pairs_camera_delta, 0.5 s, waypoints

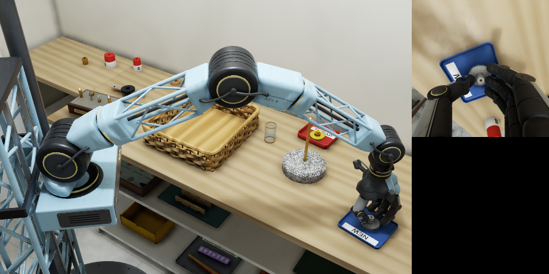R 502 237 1401, 9 78 62, 93 -29 23, 20, tips 0 -23 176, 30 21 178, 0 20 179, -30 21 178. Base. Camera 1887, -2 -80 -60

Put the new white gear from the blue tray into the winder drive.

position x=+0 y=+2 z=+2 rotation rx=+0.0 ry=+0.1 rz=-0.1 grip=-20 thumb thumb_x=+0 thumb_y=+8 thumb_z=-2 index index_x=+0 index_y=-6 index_z=-1 middle middle_x=+0 middle_y=-6 middle_z=-1 ring ring_x=+0 ring_y=-6 ring_z=+0 | base forward=+0 left=+0 turn_left=+0.0
